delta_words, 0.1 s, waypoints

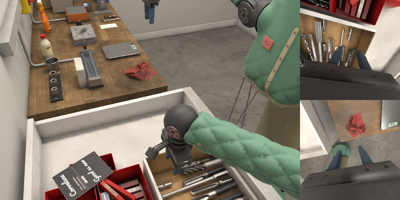R -4 421 1100, 0 100 0, -34 0 94, 51. L 68 624 444, -4 99 12, -34 -12 93, 47. Camera 748, 0 64 77, 100 0 0

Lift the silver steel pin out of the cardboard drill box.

R away 1 tipaway 0 close 9 L down 40 tipnear 2
